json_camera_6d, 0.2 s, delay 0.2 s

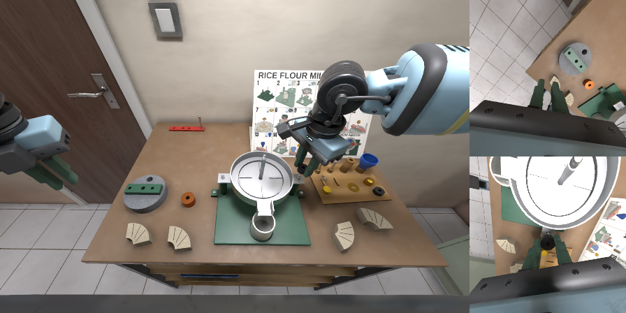R 178 28 434, 0 69 73, -42 -66 62, 26. L -339 47 332, 0 68 73, 86 -38 35, 15. Base. Head 0 47. Camera 476, 0 -68 -73
{"right": {"position": [0.178, 0.028, 0.434], "rotation": [-0.906, 0.307, -0.290, -0.422, -0.659, 0.622], "gripper": 0.026}, "left": {"position": [-0.339, 0.047, 0.332], "rotation": [-0.515, -0.627, 0.585, 0.857, -0.379, 0.348], "gripper": 0.015}, "base": [0.000, 0.000, 0.000], "head": [0.000, 0.819]}

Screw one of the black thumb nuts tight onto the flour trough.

{"right": {"position": [0.178, 0.038, 0.446], "rotation": [-0.906, 0.307, -0.290, -0.423, -0.660, 0.621], "gripper": 0.022}, "left": {"position": [-0.339, 0.047, 0.332], "rotation": [-0.515, -0.627, 0.585, 0.857, -0.379, 0.348], "gripper": 0.015}, "base": [0.000, 0.000, 0.000], "head": [-0.001, 0.816]}
